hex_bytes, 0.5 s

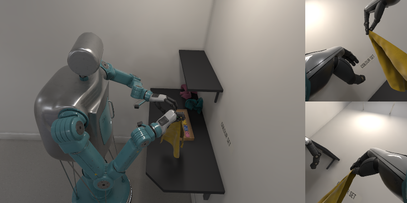R 146 605 652, 70 50 51, 48 -86 18, 0, tips 13 46 124, 22 50 126, 3 51 127. L 118 685 796, 66 70 -27, -65 72 25, 45, tips 15 -16 124, 21 -76 125, 4 -77 125. Base. Camera 961, 2 61 79, 100 -3 0

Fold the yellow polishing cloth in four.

7828E676EA866C8769FEF80080080080080080080080080080BA6F9A2A1D8F38D586D800800800800800800800800800800800800
